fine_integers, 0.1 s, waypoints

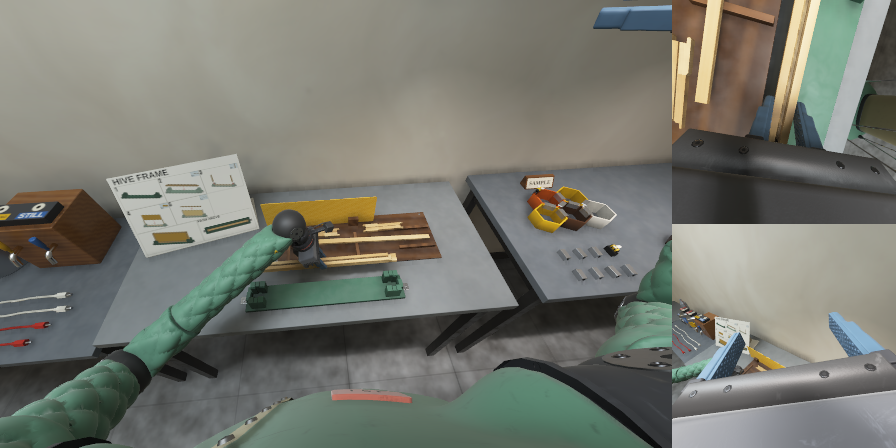R 521 -472 733, 82 54 -16, 56 -82 12, 110. L 570 -38 95, -2 -38 -92, -100 6 -1, 26. Head -9 50. Camera 137 -17 808, 63 -10 -77, -15 -99 0
52057,-47151,73274,-20546,-7610,-18178,11000,57033,-3780,9530,19416,-20621,3931,2649,-1525,8733

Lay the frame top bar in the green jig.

52063,-47180,73228,-20550,-7618,-18185,11000,54190,-4136,9303,19375,-20601,3919,0,-1582,8647
